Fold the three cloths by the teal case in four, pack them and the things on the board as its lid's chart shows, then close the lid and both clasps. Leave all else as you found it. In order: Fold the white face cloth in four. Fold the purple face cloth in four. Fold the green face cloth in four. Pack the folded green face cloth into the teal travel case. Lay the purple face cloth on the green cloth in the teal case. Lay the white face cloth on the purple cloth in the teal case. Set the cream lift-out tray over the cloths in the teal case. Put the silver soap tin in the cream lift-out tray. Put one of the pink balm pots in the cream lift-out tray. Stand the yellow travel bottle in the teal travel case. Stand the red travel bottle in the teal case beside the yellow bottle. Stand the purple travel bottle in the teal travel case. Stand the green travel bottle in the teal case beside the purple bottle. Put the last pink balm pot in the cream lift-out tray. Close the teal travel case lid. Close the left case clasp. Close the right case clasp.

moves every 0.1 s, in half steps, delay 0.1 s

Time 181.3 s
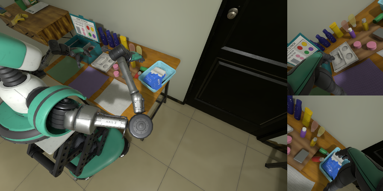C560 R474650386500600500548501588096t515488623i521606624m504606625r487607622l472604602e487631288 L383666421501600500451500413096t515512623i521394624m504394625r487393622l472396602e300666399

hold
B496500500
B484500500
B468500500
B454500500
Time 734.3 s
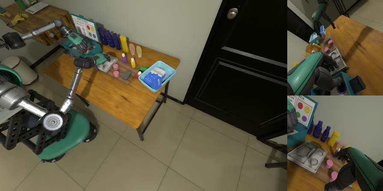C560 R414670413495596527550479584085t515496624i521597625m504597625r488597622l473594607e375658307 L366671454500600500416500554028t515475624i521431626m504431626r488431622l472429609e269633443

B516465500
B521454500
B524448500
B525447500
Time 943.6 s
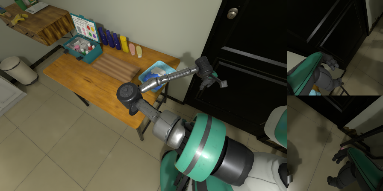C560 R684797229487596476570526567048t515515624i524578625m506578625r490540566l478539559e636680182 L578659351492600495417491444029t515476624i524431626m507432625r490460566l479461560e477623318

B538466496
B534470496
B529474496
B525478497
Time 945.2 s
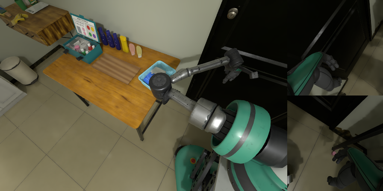C560 R713799236487596476571526565048t515515624i524578625m506578625r490540566l478539559e667680191 L609661360492600496416491446029t515476624i524431626m507432625r490460566l479461560e511624330

R499548497e499546502 L501550503e499542506
R499558497e501550509 L501558503e498540506
R498552499e499548506 L500552500e498536506
R499544497e498544499 L500544500e498530506
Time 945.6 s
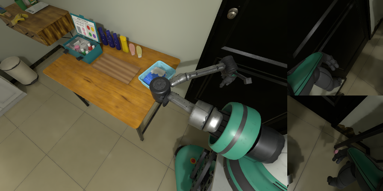C560 R712810235486596475571527565048t515515624i524578625m506578625r490540566l478539559e667690192 L609672361492600494416490446029t515476624i524431626m507432625r490460566l479461560e511633331

R501540498500500500500e499544497 L500540500500500500500e498526506
R500544500e501544498 L500544500e498522506
R498544499e500546500 L500544500e497516503
R500540500500500500500e499542497 L500540500e497508501
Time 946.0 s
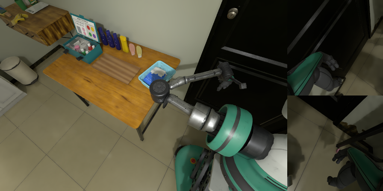C560 R712819235486596475571527565048t515515624i524578625m506578625r490540566l478539559e667699192 L609682361492600494417490446029t515476624i524431626m507432625r490460566l479461560e510639332

R500538500e499542497 L500538500e498502499
R500540500e499542497 L500536500500500500500e500498496
R500540500e499542497 L501540498e502496494
R502540501e498542499 L500540500e504498491
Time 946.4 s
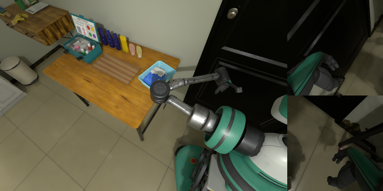C560 R712828234486596474571528565048t515515624i524578625m506578625r490540566l478539559e667708192 L609690361491599494417490446029t515476624i524431626m507432625r490460566l479461560e510640332

R501540503e498542499 L501550503497500501500e506514496
R502538505e498544499 L502568505495500502500e511536509
R503536503e497542497 L504576506491500505500e513550516
R504526506503500499500e497538492 L502562505492500503500e512544514
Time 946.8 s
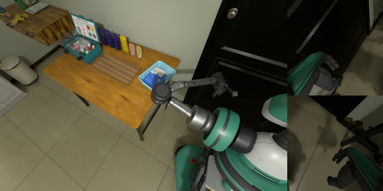C560 R712836235486596475571528565048t515515624i524578625m506578625r490540566l478539559e667717191 L610703361490599492417487446029t515476624i524431626m507432625r490460566l479461560e511643332

R504514506e496524494 L501538503495500502500e508528508
R504502506e498508499
R501498503501500498500e499500502
R498502499e499500502
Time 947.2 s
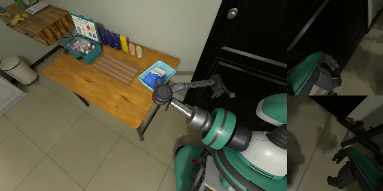C560 R713838237487596476571526565048t515515624i524578625m506578625r490540566l478539559e666722190 L610709362489599489417485447029t515476624i524431626m507432625r490460566l479461560e513649333

Re500502500
hold
R500502500499502502500t500496500i500505500m501505500
R503508503501508503500t500490500i500510500m501510500
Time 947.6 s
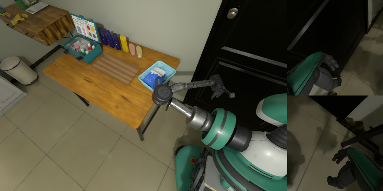C560 R713839236487596476571526565048t515515624i524578625m506578625r490540566l478539559e666722190 L610709362489599489417484447029t515476624i524431626m507432625r490460566l479461560e513649333

R506516507500516504500t500485500i500515500m500515500
R507522509499524506500t500483500i500514500m500517500
R507526514499528506500t500483499i500514500m500517500
R508530512499530508500t500487498i500510499m500513500
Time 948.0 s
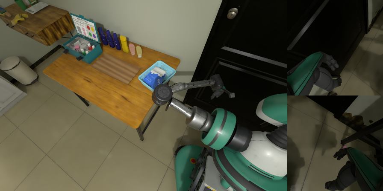C560 R714842238480596478578529555083t515498624i524595626m506596625r490540566l478539559e666725194 L610709362489599489417484447029t515476624i524431626m507432625r490460566l479461560e513649333

R504530510501530509500i500507499
R501528507501530509500i500504499e505520535
R500528504499530506500t500499500e511516531
R498528506499530506500e512514527
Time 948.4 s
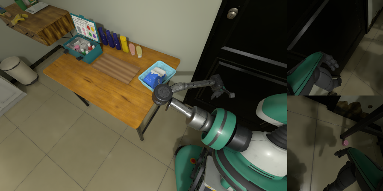C560 R715848240470594484586534537096t515488623i524605625m506606625r490540566l478539559e665731202 L610709362489599489417484447029t515476624i524431626m507432625r490460566l479461560e513649333

R492530503502532505500e509514525
R490530502502532505500e505512524
R487528505501532503500e505512524
R484528506500530504500e505512524
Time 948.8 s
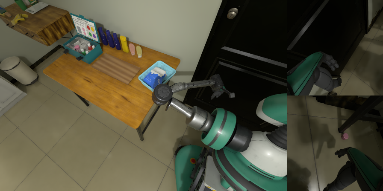C560 R713854242464593492591537517096t515488623i524606624m506606625r490540566l478539559e667733207 L610709362489599489417484447029t515476624i524431626m507432625r490460566l479461560e513649333

R482526506502528505500e503510523
R486520503501522503500e502508520
R490514502501516503500e501504513
R495506502e501502507
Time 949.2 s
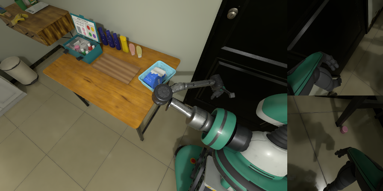C560 R709859243461592499592539501096t515488623i524606624m506606625r490540566l478539559e668735212 L610709362489599489417484447029t515476624i524431626m507432625r490460566l479461560e513649333

R498502499500502500500e499500502
hold
hold
hold
hold
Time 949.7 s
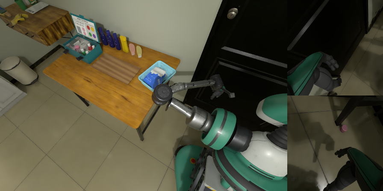C560 R709860243461592501592539499096t515488623i524606624m506606625r490540566l478539559e668736213 L610709362489599489417484447029t515476624i524431626m507432625r490460566l479461560e513649333

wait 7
B501499500
B507492500
B516481500
B526470500
B532463500
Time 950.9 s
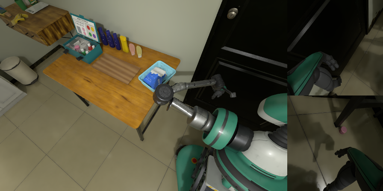C560 R713859244461592501592539499096t515488623i524606624m506606625r490540566l478539559e673736214 L613709362489599489417485447029t515476624i524431626m507432625r490460566l479461560e517649334

B535459500
B535459500
B532463500
B526470500
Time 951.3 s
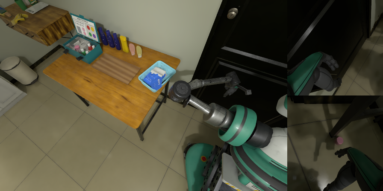C560 R735860247461592501592539499096t515488623i524606624m506606625r490540566l478539559e694736217 L635709366489599489417484447029t515476624i524431626m507432625r490460566l479461560e538649337

B518479500
L496498498 B509490500
hold
hold
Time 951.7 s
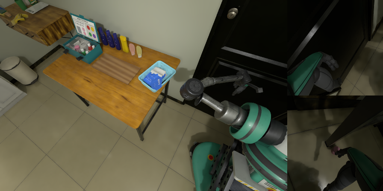C560 R747860249460592501592540499096t515488623i524606624m506606625r490540566l478539559e706736219 L648709368488599489417484447029t515476624i524431626m507432625r490460566l479461560e551649340

hold
hold
hold
hold
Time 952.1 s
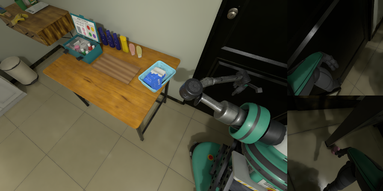C560 R747860249461592501592539499096t515488623i524606624m506606625r490540566l478539559e706736219 L648709368489599489417484447029t515476624i524431626m507432625r490460566l479461560e550649340

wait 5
R502500501
R506502501
R511502500e515500500
R511502500e517500501
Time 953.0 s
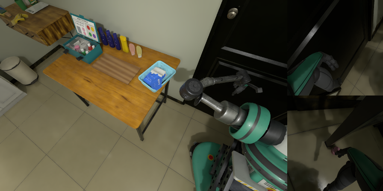C560 R747860249461592501592539499096t515488623i524606624m506606625r490540566l478539559e706736219 L648709368489599489417484447029t515476624i524431626m507432625r490460566l479461560e551649340

R511504500
R513504501
R511504500
R509504499
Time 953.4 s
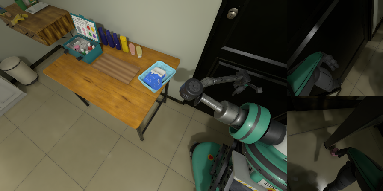C560 R750861249461592501592539499096t515488623i524606624m506606625r490540566l478539559e710736220 L648709368489599489417484447029t515476624i524431626m507432625r490460566l479461560e550649340

R508506501
R510506502
R509506499
R511506500
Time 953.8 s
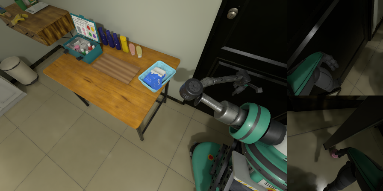C560 R751862249461592501592539499096t515488623i524606624m506606625r490540566l478539559e712736222 L648709368489599489417484447029t515476624i524431626m507432625r490460566l479461560e550649340

R508508501
R506510501
R504510500
R503510499
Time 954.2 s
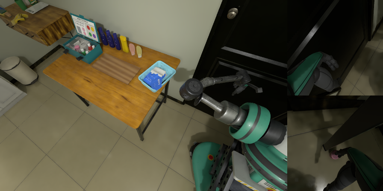C560 R753864249461592501592539499096t515488623i524606624m506606625r490540566l478539559e714737225 L648709368489599489417484447029t515476624i524431626m507432625r490460566l479461560e551649340

R502512501
R500512500
R500512500
R498512499
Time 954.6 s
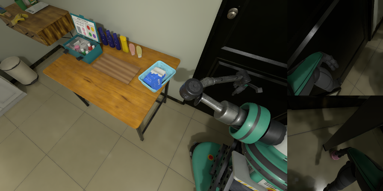C560 R754867249461592501592539499096t515488623i524606624m506606625r490540566l478539559e717738230 L648709368489599489417484447029t515476624i524431626m507432625r490460566l479461560e551649340

R500512500
R500510500
R498498499
Rm500503500
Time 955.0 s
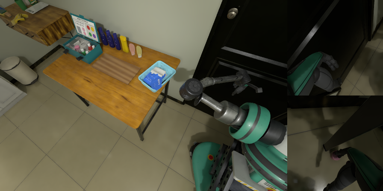C560 R754868249461592501592539499096t515488623i524606624m506604625r490540566l478539559e719738233 L647709368489599489417484447029t515476624i524431626m507432625r490460566l479461560e550649340

Rm500503500
Rm500501500
hold
hold
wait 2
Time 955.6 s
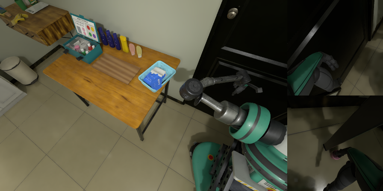C560 R754868249461592500592539499096t515488623i524606624m507606625r490540566l478539559e718738231 L648709368489599489417484447029t515476624i524431626m507432625r490460566l479461560e551649340

hold
hold
Rm501501500
hold
hold
hold
hold
Rm500501500
hold
hold
hold
Rm499501499
hold
hold
Rm500499500
Rm500499501
hold
hold
hold
hold
Rm501500500
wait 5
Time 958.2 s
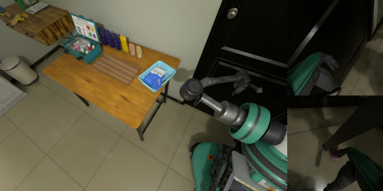C560 R753868249461592500592539499096t515488623i524606624m507607625r490540566l478539559e718738231 L648709368489599489417484447029t515476624i524431626m507432625r490460566l479461560e551649340

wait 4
Rm500501499
hold
hold
Rm500500501
R500500500
R496502500
R491502501
R486500498
R484500497m500499500
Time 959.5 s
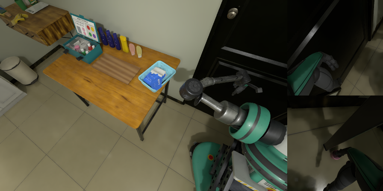C560 R753868249461592500592539499096t515488623i524606624m507607625r490540566l478539559e717738231 L648709368489599489417484447029t515476624i524431626m507432625r490460566l479461560e551649340

R484498497
R485498500
R487498501
R486500498
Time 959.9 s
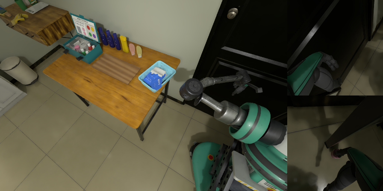C560 R750868249461592501592539499096t515488623i524606624m507606625r490540566l478539559e715738229 L648709368489599489417484447029t515476624i524431626m507432625r490460566l479461560e551649340

R486498498
R487498499
R489498500
hold
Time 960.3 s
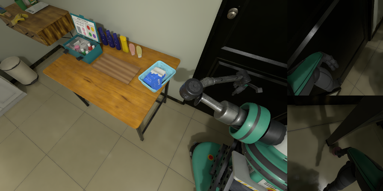C560 R747868249461592500592539499096t515488623i524606624m507606625r490540566l478539559e712738228 L648709368489599489417484447029t515476624i524431626m507432625r490460566l479461560e551649340

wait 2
R500500500
hold
R498500499
R500500500
R502500501
R508500501
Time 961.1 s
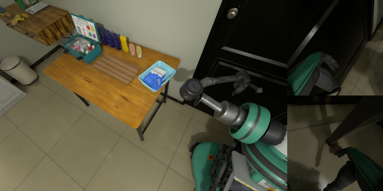C560 R746868249461592501592539499096t515488623i524606624m507606625r490540566l478539559e711738228 L648709368489599489417484447029t515476624i524431626m507432625r490460566l479461560e551649340

R514498502501502498500
R519498502503502499500
R519498502
R519498502502502501500
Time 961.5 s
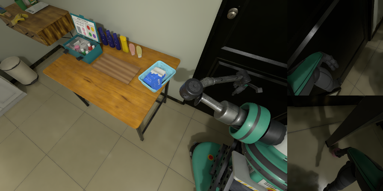C560 R749868249461592502592539498096t515488623i524606624m507606625r490540566l478539559e713738229 L648709368489599489417484447029t515476624i524431626m507432625r490460566l479461560e551649340

R516496503
R510498502503500499500
R504498500
R503500499500500500500
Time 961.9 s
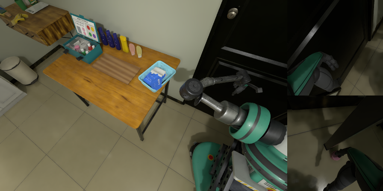C560 R752867250461592503592539498096t515488623i524606624m507606625r490540566l478539559e716738229 L648709368489599489417484447029t515476624i524431626m507432625r490460566l479461560e551649340

hold
hold
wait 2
R500500500
R500502500
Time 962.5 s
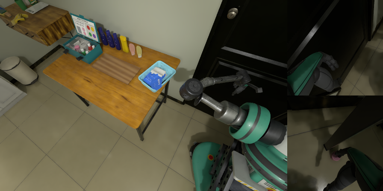C560 R752867250461592503592539498096t515488623i524606624m507606625r490540566l478539559e716738229 L648709368489599489417484447029t515476624i524431626m507432625r490460566l479461560e551649340

R499504502
R501504503
R500504500
R501504498
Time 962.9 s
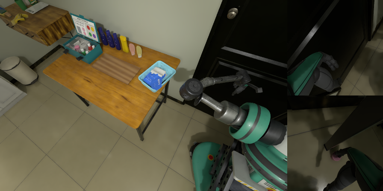C560 R752868250461592503592539498096t515488623i524606624m507606625r490540566l478539559e717738231 L648709368489599489417484447029t515476624i524431626m507432625r490460566l479461560e551649340

R498504499m500501500
R498506499
R498500499m499503500
hold
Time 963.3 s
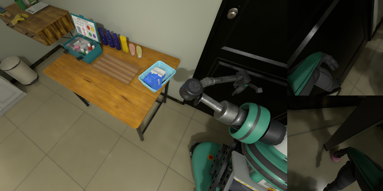C560 R753869250462592503592538498096t515488623i524606624m507604625r490540566l478539559e718738232 L647709368489599489417484447029t515476624i524431626m507432625r490460566l479461560e551649340

Rm499505500
hold
hold
Rm500505499
hold
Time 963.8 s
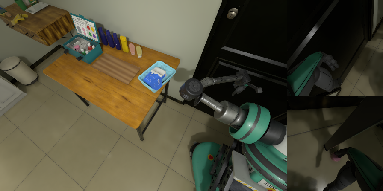C560 R753868250462592503592538498096t515488623i524606624m506605626r490540566l478539559e717738231 L648709368489599489417484447029t515476624i524431626m507432625r490460566l479461560e551649340

hold
hold
R491500501m501504500
R487500499
R485502500
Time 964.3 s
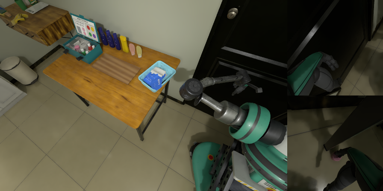C560 R753868250462592503592538498096t515488623i524606624m506607625r490540566l478539559e717738231 L648709368489599489417484447029t515476624i524431626m507432625r490460566l479461560e551649340

R485502500m500501500
R483502499m500499501
R483502499m500497501
R483504499
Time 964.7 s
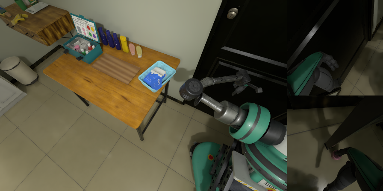C560 R751868250462593503593538498096t515488623i524606624m507611624r490540566l478539559e714738230 L648709368489599489417484447029t515476624i524431626m507432625r490460566l479461560e551649340

R481504498m500496501
R481502498m500496501
R481502498
R485502500
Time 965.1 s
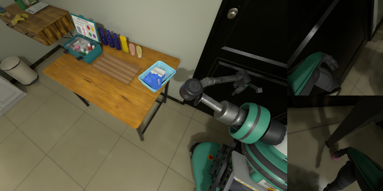C560 R747868250462592503593538498096t515488623i524606624m507607625r490540566l478539559e711738229 L648709368489599489417484447029t515476624i524431626m507432625r490460566l479461560e551649340

R486502498m500498500
R484502497
R484502497
R485502500
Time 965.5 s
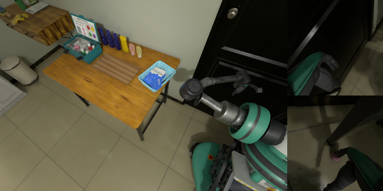C560 R745868249462592503592538498096t515488623i524606624m507605625r490540566l478539559e710738228 L648709368489599489417484447029t515476624i524431626m507432625r490460566l479461560e551649340

R487500501m499501500
R489500500
hold
Rm500501501
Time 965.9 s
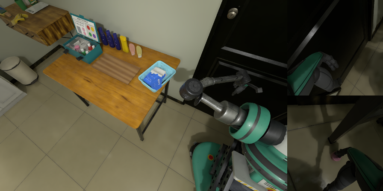C560 R743868249462592503592538498096t515488623i524606624m506605625r490540566l478539559e708738228 L648709368489599489417484447029t515476624i524431626m507432625r490460566l479461560e551649340

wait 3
Rm500502500
hold
R494502499
R487502499m500502499
R483502499
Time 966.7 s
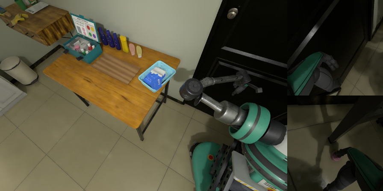C560 R742868249462592503592538498096t515488623i524606624m506607625r490540566l478539559e707738227 L648709368489599489417484447029t515476624i524431626m507432625r490460566l479461560e551649340

R481502498m500501500
R481502498
R481502498
R481504498m500499500
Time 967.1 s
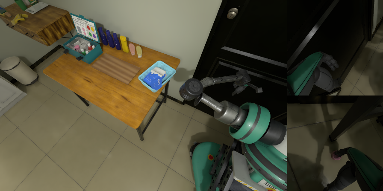C560 R739868249462592503592538498096t515488623i524606624m507609625r490540566l478539559e705738227 L648709368489599489417484447029t515476624i524431626m507432625r490460566l479461560e551649340

R479504498m499498501
R479502498m499497501
R479502498
R481504498
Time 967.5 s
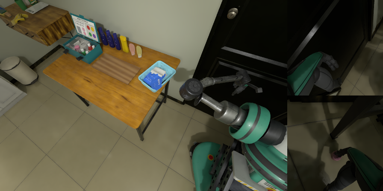C560 R736868248462592503592538498096t515488623i524606624m506607625r490540566l478539559e702738227 L648709368489599489417484447029t515476624i524431626m507432625r490460566l479461560e551649340

R481502498
R478502500
R481502498
R481502498m501499500
